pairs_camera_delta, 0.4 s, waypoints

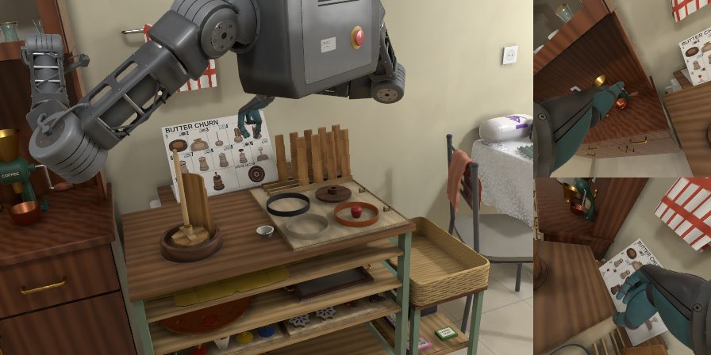R -53 -150 1617, 8 92 38, -85 -14 51, 24, tips 15 28 124, 24 66 125, 6 66 126, -10 41 66. L -529 -136 1200, 9 92 39, 61 26 -75, 28, tips 55 -104 74, 26 -143 97, 4 -150 106, -17 -142 101. Base. Camera 749, -8 -92 -38

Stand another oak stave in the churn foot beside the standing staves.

R: position x=+0 y=+0 z=+0 grip=+1 index index_x=+0 index_y=+0 index_z=+0 ring ring_x=+0 ring_y=+0 ring_z=+0 | L: position x=+0 y=+0 z=+0 thumb thumb_x=+0 thumb_y=+0 thumb_z=+0 index index_x=+0 index_y=+0 index_z=+0 middle middle_x=+0 middle_y=-3 middle_z=-4 ring ring_x=+0 ring_y=-3 ring_z=-4 | base forward=+0 left=+0 turn_left=-4.6
